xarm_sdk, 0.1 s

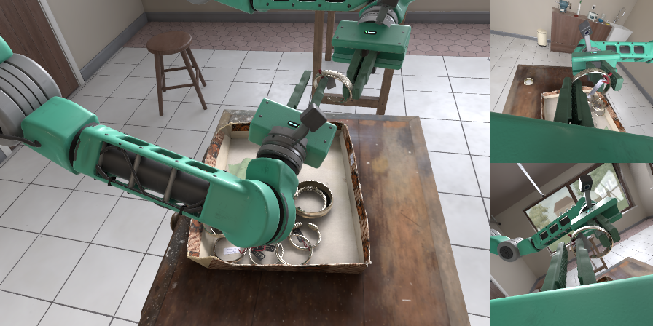R 415 -59 299, 20 94 27, 95 -12 -28, 16. L 467 -84 280, -21 -93 -29, -97 23 -2, 4. Camera 456 -553 592, -24 68 -69, 96 25 -10
right.set_servo_cartesian([414.8, -59.5, 299.0, -45.6, -67.0, -54.0])
right.set_gripper_position(131)
left.set_servo_cartesian([467.5, -83.7, 280.1, -175.8, -73.0, -107.2])
left.set_gripper_position(31)

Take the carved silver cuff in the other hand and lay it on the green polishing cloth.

right.set_servo_cartesian([414.7, -61.3, 298.6, -45.7, -67.0, -53.9])
left.set_servo_cartesian([467.5, -83.5, 280.1, -176.0, -73.1, -106.9])
left.set_gripper_position(0)
